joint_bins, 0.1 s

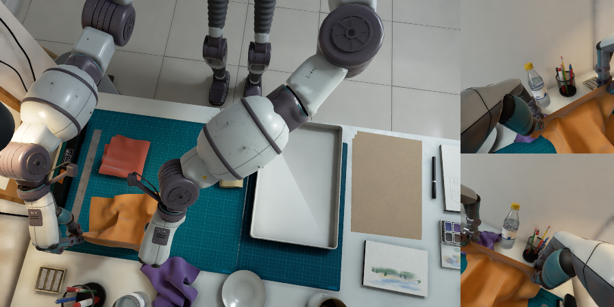R joints 55 14 1 64 28 -62 -8, 929 -319 127, 11 21 -97, 99 3 12, 0, tips 21 48 154, 31 64 155, 6 60 154. L joints 91 9 -100 58 44 -41 77, 929 -115 127, 11 -21 -97, -99 1 -11, 0, tips 24 -47 154, 30 -64 155, 6 -59 154. Torso joints 529. Base. Camera 924 78 1038, -29 -3 -96, -14 99 1

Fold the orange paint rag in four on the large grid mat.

130 128 128 123 128 131 126 0 128 128 128 128 128 128 128 128 128 127 126 128 123 127 130 128 1 128 128 128 128 128 128 128 128 128 128 128 128 128
